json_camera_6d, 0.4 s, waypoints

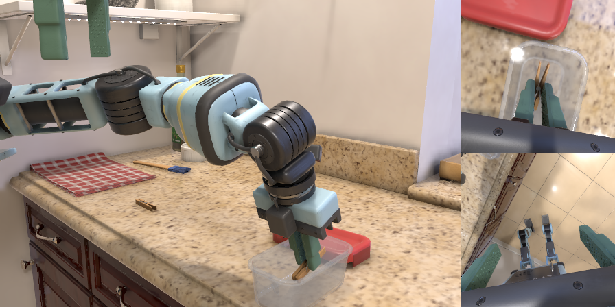R -149 -107 434, 0 97 24, -4 24 -97, 110. L 114 154 649, 25 85 46, 70 16 -69, 11. Camera 347, 0 -97 -23
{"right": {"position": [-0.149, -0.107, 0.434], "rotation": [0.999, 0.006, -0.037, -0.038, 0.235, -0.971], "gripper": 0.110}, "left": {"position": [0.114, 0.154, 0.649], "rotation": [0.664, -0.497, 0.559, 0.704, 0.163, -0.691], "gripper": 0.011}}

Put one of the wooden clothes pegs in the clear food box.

{"right": {"position": [-0.149, -0.107, 0.434], "rotation": [0.999, 0.006, -0.037, -0.038, 0.235, -0.971], "gripper": 0.110}, "left": {"position": [0.114, 0.164, 0.652], "rotation": [0.661, -0.503, 0.557, 0.706, 0.164, -0.689], "gripper": 0.026}}
